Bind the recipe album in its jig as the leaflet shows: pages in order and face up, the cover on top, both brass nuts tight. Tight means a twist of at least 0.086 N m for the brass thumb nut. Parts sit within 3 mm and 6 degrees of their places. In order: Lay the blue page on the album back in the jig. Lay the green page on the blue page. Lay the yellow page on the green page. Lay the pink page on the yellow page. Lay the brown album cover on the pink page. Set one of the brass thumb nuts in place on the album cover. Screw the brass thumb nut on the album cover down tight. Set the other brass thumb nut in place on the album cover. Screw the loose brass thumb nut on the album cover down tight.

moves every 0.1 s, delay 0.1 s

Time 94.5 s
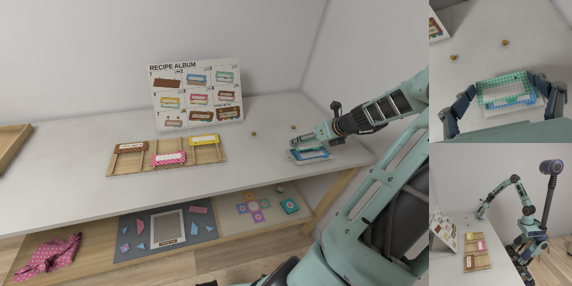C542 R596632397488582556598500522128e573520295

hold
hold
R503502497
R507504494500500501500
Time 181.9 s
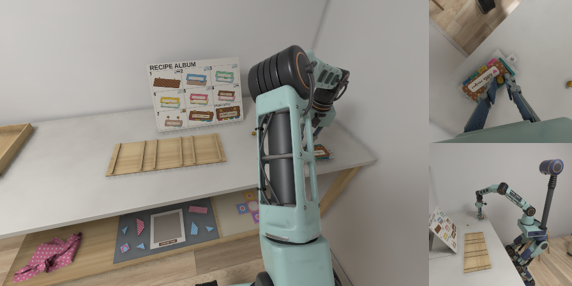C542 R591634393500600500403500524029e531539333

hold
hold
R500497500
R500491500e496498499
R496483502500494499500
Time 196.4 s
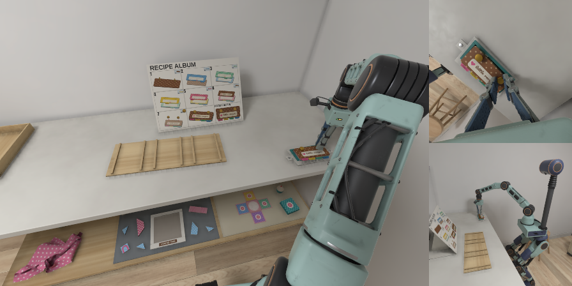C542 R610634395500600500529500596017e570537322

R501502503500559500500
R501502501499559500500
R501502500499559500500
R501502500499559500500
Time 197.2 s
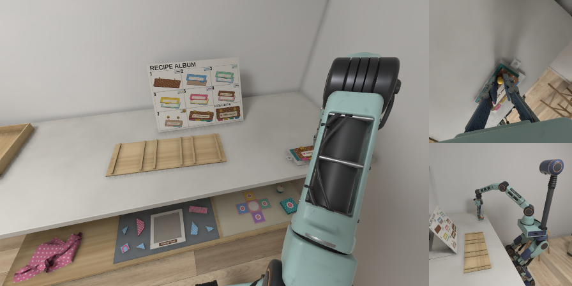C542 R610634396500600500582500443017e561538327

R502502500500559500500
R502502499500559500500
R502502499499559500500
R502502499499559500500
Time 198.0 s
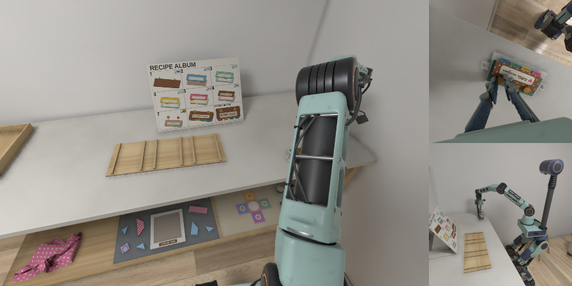C542 R610634396499600500427500431017e552542333

R502503499498559499500
R502503499499557500500
R502503499499547500500
R502503499499534500510
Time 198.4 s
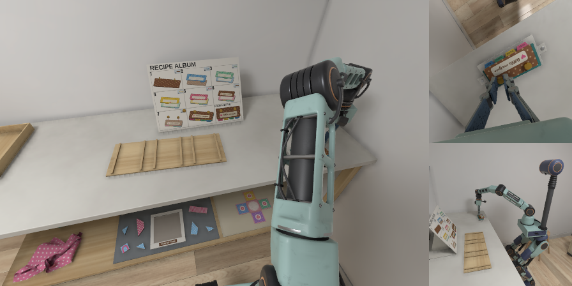C542 R610633396500600500400500501017e547546337

R502503499499518500500
R502503499500506500500
hold
R500500500500495500500
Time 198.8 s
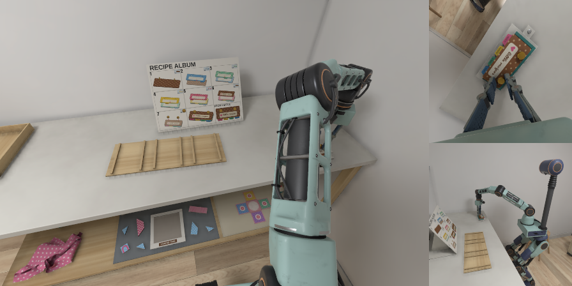C542 R610634396500600500409500543026e546547338

R500500500500475500500
R501500500500453499500
R500500500500443499500
R499500500500441500500
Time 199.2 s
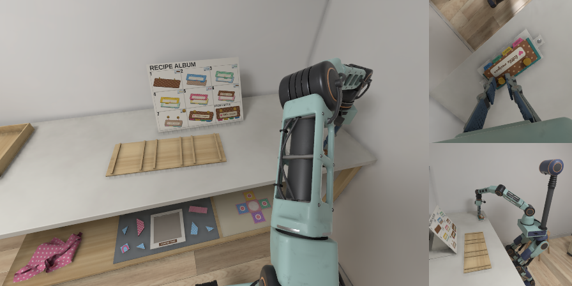C542 R610634396500600500400500507027e548545336

R500499500500440500500
R500500500500440500500
R499500500501441500500
R500499501501441500500
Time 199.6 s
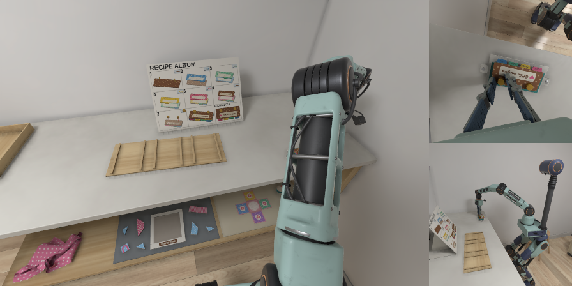C542 R610634396500600499432500427027e552542333

R500499500500441500500
R500500500500441500500
R500500500500441500500e508497495
R499500500500440500500
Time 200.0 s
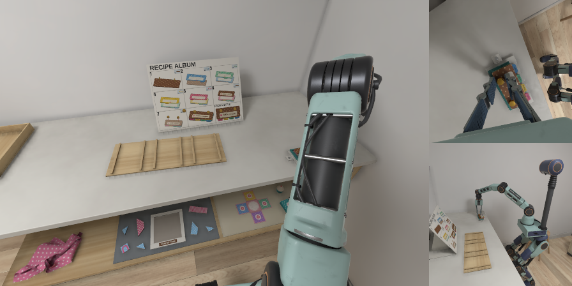C542 R610634396500600500514500401027e557540330

R499500501500441500500
R500500500500441500500
R500500500501441500500
R500500500501442500500
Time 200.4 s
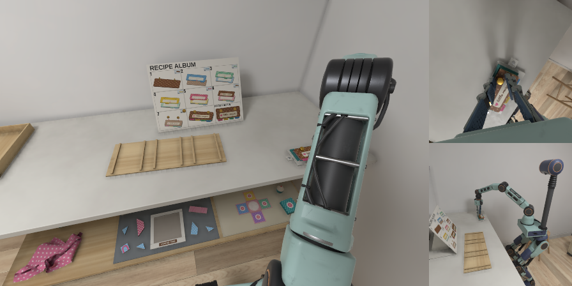C542 R610634396500600500580500440027e561539328

R500500500500441500500
R500500500500441500500
R500500500500441500500
R500499500501442500500
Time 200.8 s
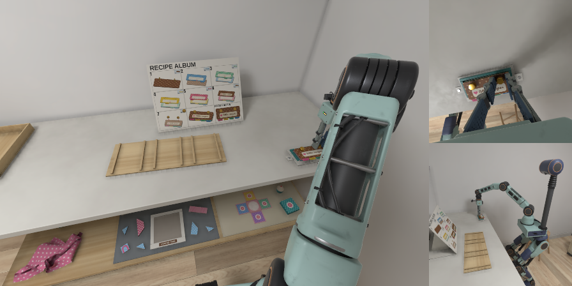C542 R610634396500600500593500536027e566538324

R500500500501441500500
R500500500500440499500
R500500500500440499500
R499499500500441500500
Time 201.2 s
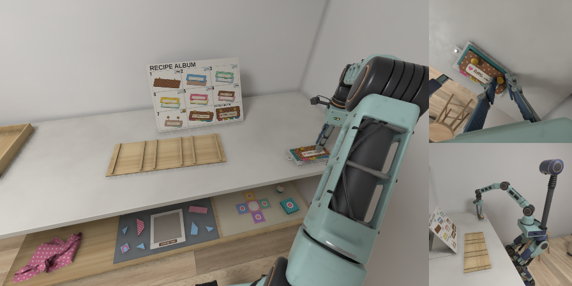C542 R610634396500600500531500595027e571538322

R500500500500441500500
R500500501501446500500
R500500500500466500500
R500500500500488500500
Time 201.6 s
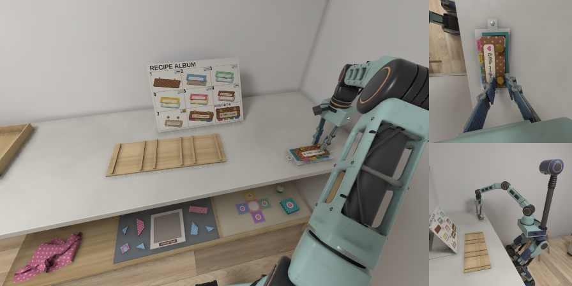C542 R610634396500600500447500585027e576539319

hold
hold
R500500500500501500485
hold
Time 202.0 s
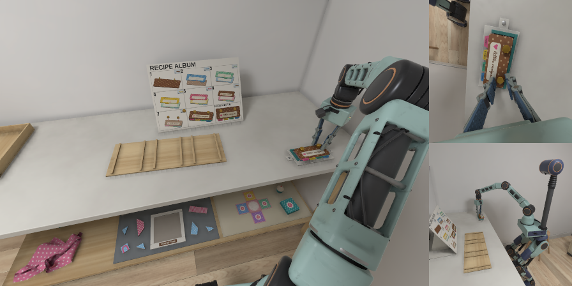C542 R610634396500600500438500579027e576539319

R500500500500500500500
hold
hold
R500500500500500500493
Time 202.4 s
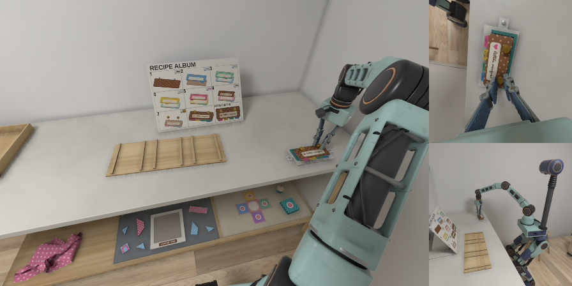C542 R610634396500600500439500579017e576539319

R500500500500504500500
R500500499500524500500
R500500499500545500500
R500500500500555501500
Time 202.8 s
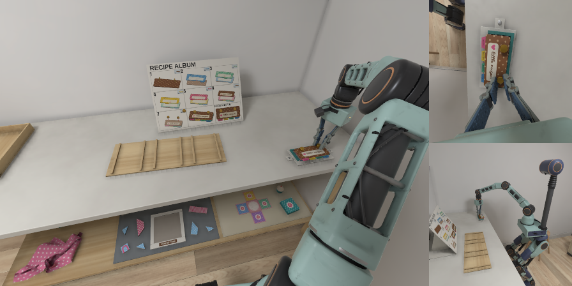C542 R610634396500600500452500587017e575539319

R500500500500556501500
R500500500500557500500
R500500500499556500500
R500500500499556500500
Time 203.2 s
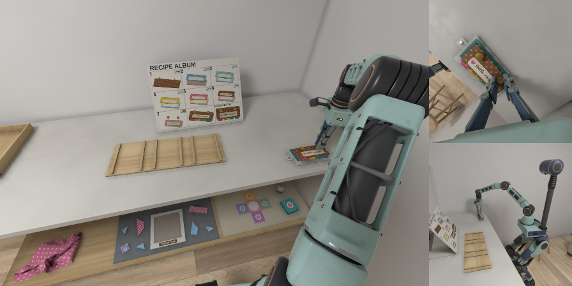C542 R610634396500600500533500594017e571538321

R500500499500557500500
R500501499500558500500
R500501500499557501500
R501501500499556501500
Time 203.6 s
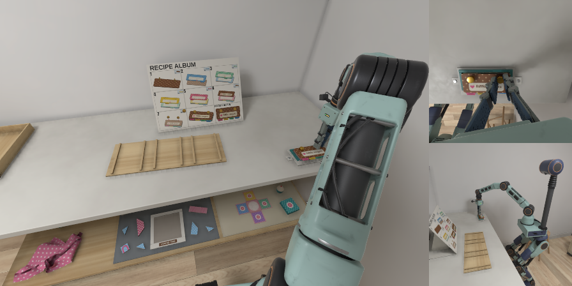C542 R610634396500600500593500537017e566537324

R501501500499556500500
R501501500499557500500
R501501500500557500500e486503508
R502501500500557500500
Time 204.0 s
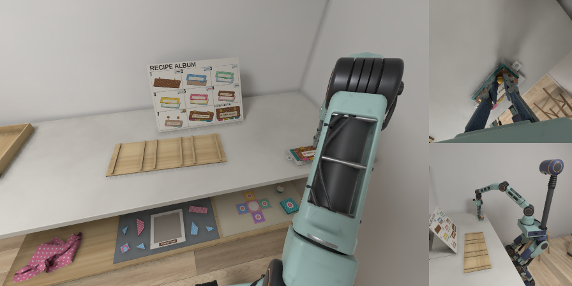C542 R610634396500600500589500454017e562538327

R502501499499557500500
R502501499499557500500
R502501499499557499500
R502501499499557499500
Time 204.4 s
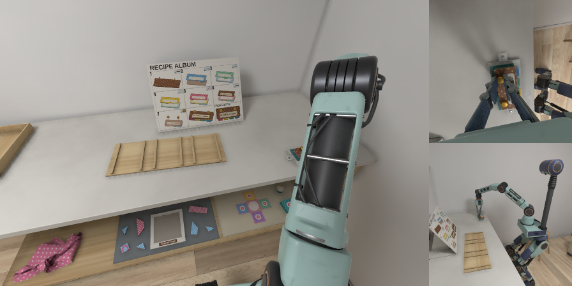C542 R609634396499600500533500406017e556540330

R503501499499557500500
R503501498499558500500
R503502499499558499500
R502502499499557499500
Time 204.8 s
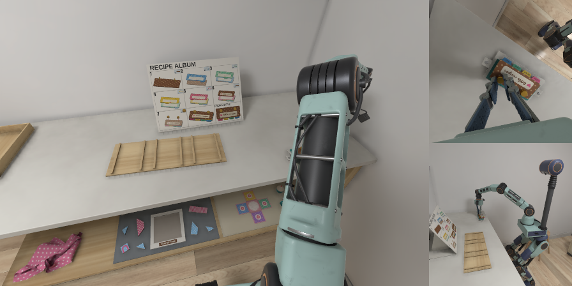C542 R609634396499600500441499419017e552542333

R502502498499557500500
R502502498499557500500
R502502499499555500500
R502502499499545500500
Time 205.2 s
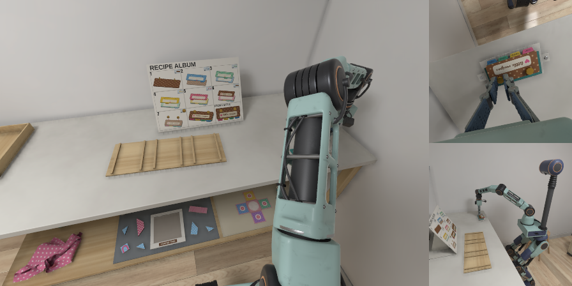C542 R610634396500600500400500492017e548545336

R501502499499532500510
R501502499500517500500
R501501500500506500500
hold
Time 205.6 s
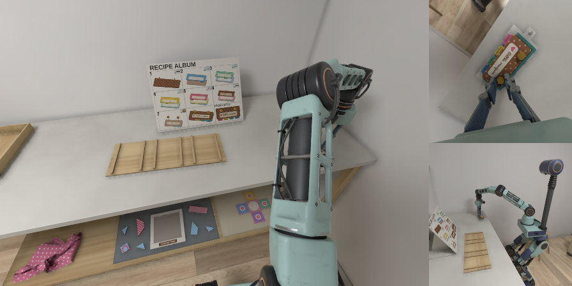C542 R610634396500600500409500541026e547546337

R500501500500495500500
R500500500500475500500
R500499500500453499500
R500499500500442499500e505493495
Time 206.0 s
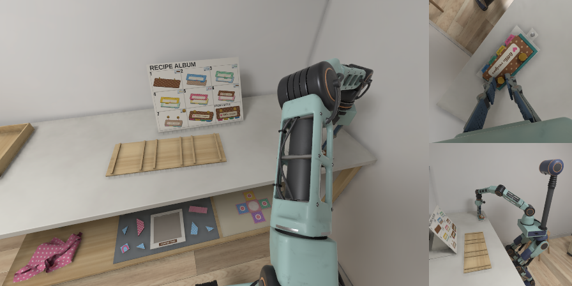C542 R610634396500600500404500527027e547546337

R499499500500440500500
R500500500501441500500
R500500500501441500500
R499500500500441500500
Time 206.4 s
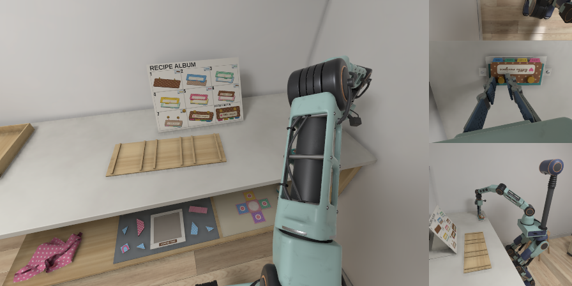C542 R610634396500600500412500453027e550543334

R500500500500441500500
R500500500500441500500
R500499500500441500500
R499499501501441500500
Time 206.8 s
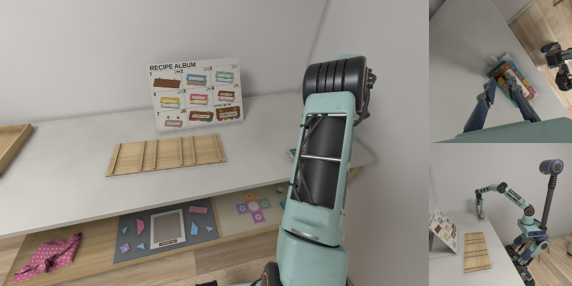C542 R610634396500600500481500402027e555540331

R500500500501441500500
R500500500500441500500
R500500500500441500500
R500500500500441500500
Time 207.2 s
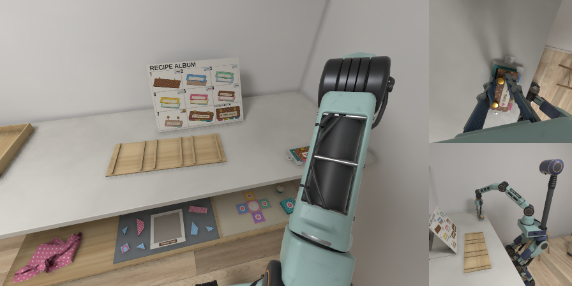C542 R610634396500600500573500431027e560539328

R500500500501441500500
R499500501501441500500e507498495
R500499500500441499500
R500499500500441499500
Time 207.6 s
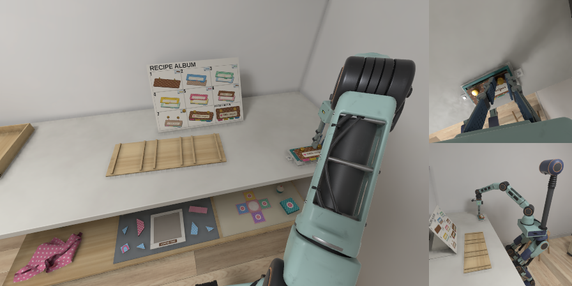C542 R610634396500600500600500503027e564538325

R500500500500441500500
R500500500500442500500
R500500500500441500500
R500500500501441500500
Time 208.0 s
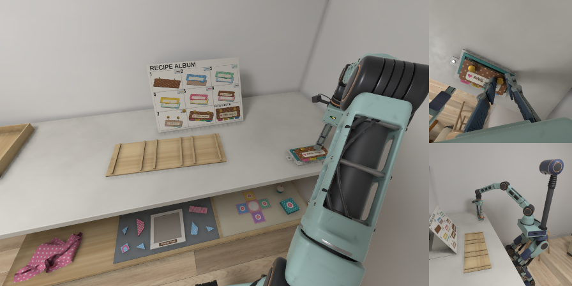C542 R610634396500600500551500586027e569538323

R500500500501441500500
R500499500500441500500
R499500500500443500500
R500500500500454500500
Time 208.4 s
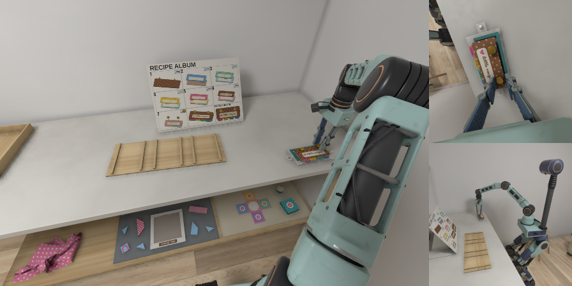C542 R610634396500600500465500594027e574538320

R500500500500467500500
R500500500500482500500
R500500500500494500500
R500500500
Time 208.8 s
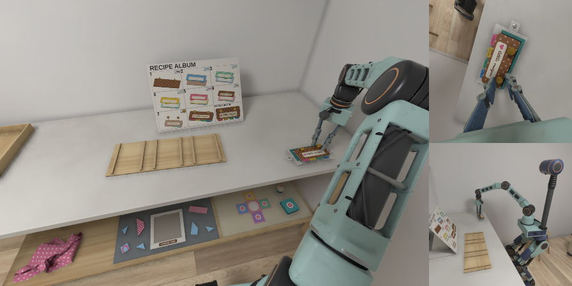C542 R610634396500600499423500564027e577539318

hold
hold
R501500499
R501500497500500500485
hold
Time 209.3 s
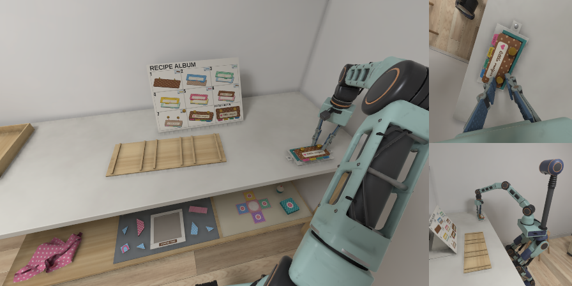C542 R610634396500600499423500563027e577539318

hold
hold
hold
hold
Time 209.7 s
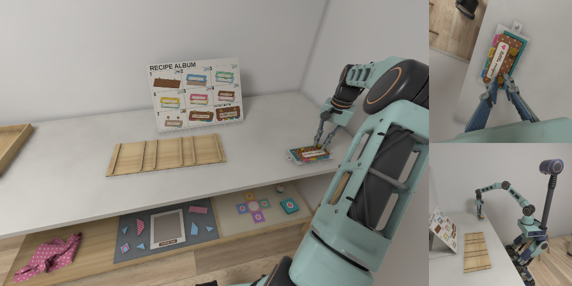C542 R610634395500600500423500563017e577539318

R501501500500504500492
R500501500500525500500
R500501501500547500500
R500501501500557500500
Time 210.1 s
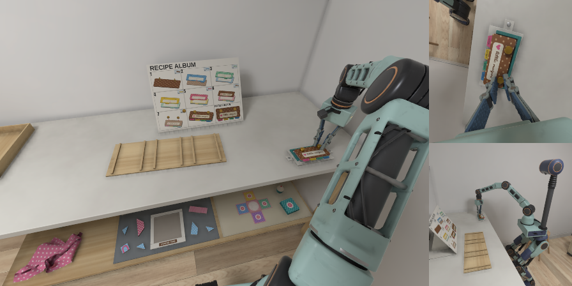C542 R610634395500600500441500581017e576538318

R500501501500559500500
R500501501500559500500
R500501502500559500500
R500502502499559500500
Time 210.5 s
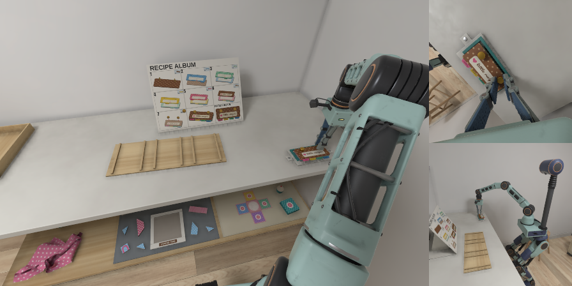C542 R610634396500600500526500597017e571537321

R500502501499559500500
R500502501500559500500
R501502500500559500500
R501502501499559501500
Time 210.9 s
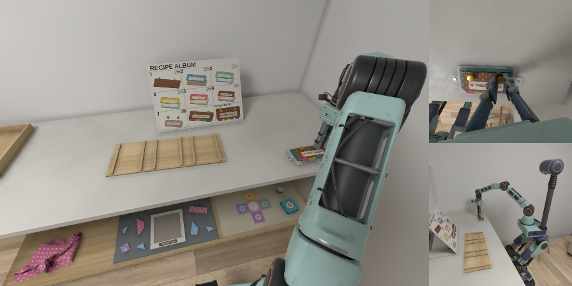C542 R610634396500600500591500540017e566537324

R501502501499559501500
R501502500500559500500
R501502500500560499500
R501502500499559500500
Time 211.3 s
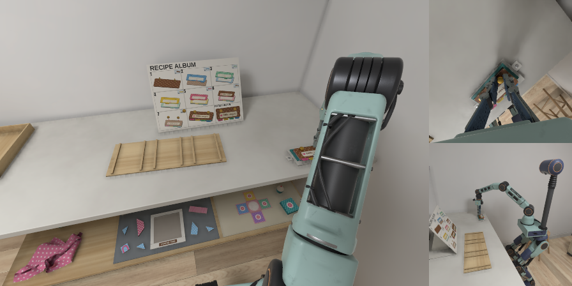C542 R610634396500600500593500464017e562538327

R501502500499559500500
R501502500499559500500
R502503500500559500500
R502503500499560500500
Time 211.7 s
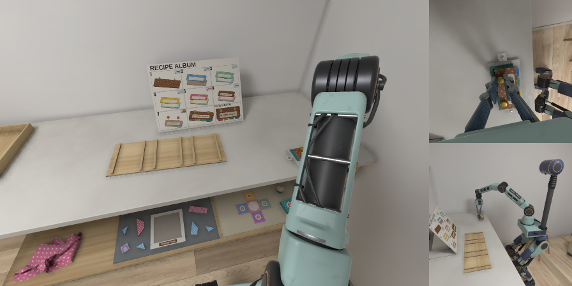C542 R610634396500600500532500405017e557539330

R502503500499560500500
R502503500499559500500
R502503500499559499500e487508509
R502503500499559499500
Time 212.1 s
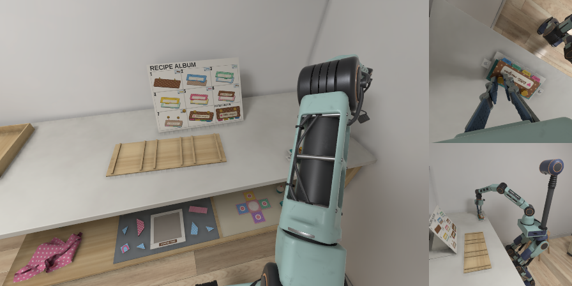C542 R610634396499600500437500423017e553542333

R502503500499559500500
R502503500499559500500
R502503500499557500500
R502503500499547499500
